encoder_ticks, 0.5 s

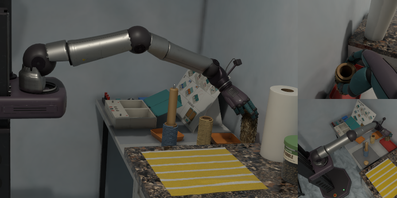R joints 8 75 31 40 94 -53 -44, 865 -72 192, 58 7 -81, 12 -99 0, 49, tips 16 16 124, 23 80 125, 6 80 125, -10 43 56, -22 41 51. Torso joints 724. Base. Camera -32 -1716 788, 27 92 -30, 96 -26 8
2140,2901,2405,2506,3115,1440,1545,49,16,16,124,23,80,125,6,80,125,-10,43,56,-22,41,51,724,0,0,2048

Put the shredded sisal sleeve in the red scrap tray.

2133,2955,2396,2479,3101,1462,1559,35,17,45,117,21,66,123,6,64,121,-10,43,56,-21,41,52,724,0,0,2048
